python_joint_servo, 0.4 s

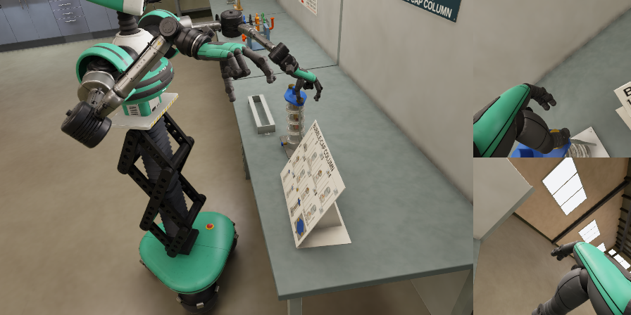R joints 75 70 -40 105 47 -74 29, 555 -407 1397, 47 -25 -85, 86 -8 50, 96, tips 15 -10 123, 24 103 125, 6 103 125, -10 40 66, -22 39 59. L joints 90 34 -99 81 54 -70 79, 618 164 1080, 0 0 -100, -93 -38 0, 49, tips 26 -20 124, 24 -84 126, 6 -84 126, -10 -41 66, -22 -39 60. Torso joints 406. Base. Camera 766 -1126 1740, -28 76 -58, 96 27 -11
right.servo_j([1.308, 1.221, -0.695, 1.838, 0.827, -1.298, 0.507])
right.gripper.move(0.096)
right.move_thumb(0.015, -0.010, 0.123)
right.move_index(0.024, 0.103, 0.125)
right.move_middle(0.006, 0.103, 0.125)
right.move_ring(-0.010, 0.040, 0.066)
right.move_little(-0.022, 0.039, 0.059)
left.servo_j([1.576, 0.589, -1.726, 1.418, 0.946, -1.230, 1.381])
left.gripper.move(0.049)
left.move_thumb(0.026, -0.020, 0.124)
left.move_index(0.024, -0.084, 0.126)
left.move_middle(0.006, -0.084, 0.126)
left.move_ring(-0.010, -0.041, 0.066)
left.move_little(-0.022, -0.039, 0.060)
torso.move(0.406)
base.move(0.000, 0.000, 0.000)

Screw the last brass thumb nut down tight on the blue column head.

right.servo_j([1.306, 1.223, -0.695, 1.833, 0.829, -1.293, 0.505])
right.move_thumb(0.015, -0.009, 0.124)
right.move_little(-0.021, 0.039, 0.059)
left.servo_j([1.574, 0.607, -1.730, 1.448, 0.939, -1.239, 1.393])
left.gripper.move(0.066)
left.move_thumb(0.015, -0.006, 0.125)
left.move_ring(-0.010, -0.041, 0.065)
left.move_little(-0.021, -0.039, 0.060)
base.move(-0.001, 0.000, 0.001)
